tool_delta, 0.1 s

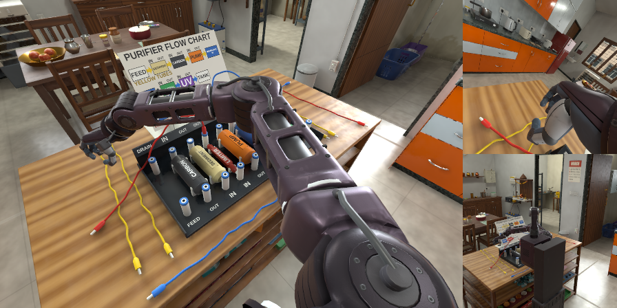R -340 411 372, -21 97 -15, -93 -15 33, 15, tips 14 20 90, 14 59 92, 5 37 62, -8 34 55, -18 33 50. Base. Head -41 46. Camera 615, 0 72 70, 100 0 0

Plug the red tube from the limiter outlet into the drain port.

R527505534506511512501t500500500i499500500m500500500r500500500l500500500 B500500500
